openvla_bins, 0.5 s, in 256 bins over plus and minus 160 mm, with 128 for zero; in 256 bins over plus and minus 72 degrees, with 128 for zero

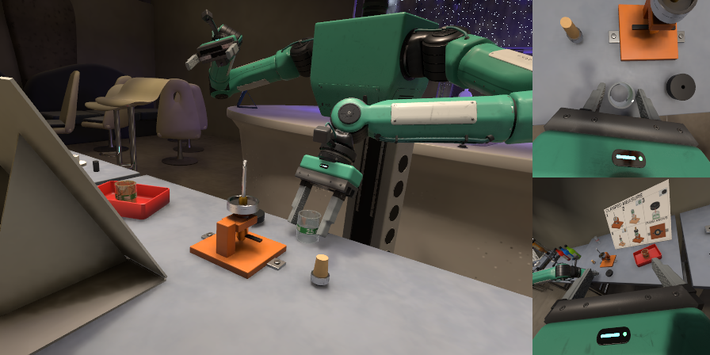R -155 -318 886, -16 59 -79, -94 14 30, 110. L 77 85 603, -40 91 -9, -69 -24 68, 58. Camera 275, 6 -96 -28

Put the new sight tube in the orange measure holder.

128 128 128 128 128 128 255 128 129 128 128 128 128 86
